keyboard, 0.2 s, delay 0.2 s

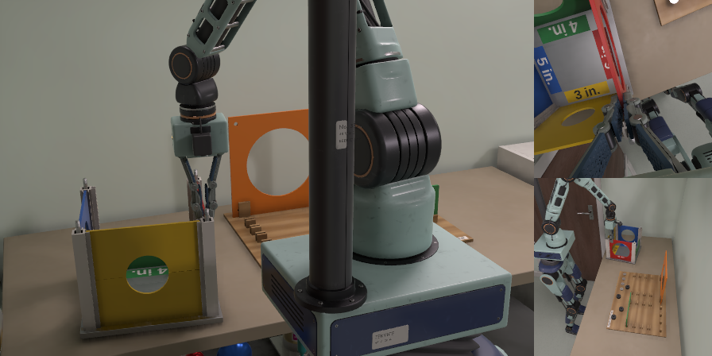R -127 496 1211, 1 100 1, 98 -1 19, 4. Base. Camera 696, -1 33 94, 100 2 0

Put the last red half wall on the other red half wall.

> z16
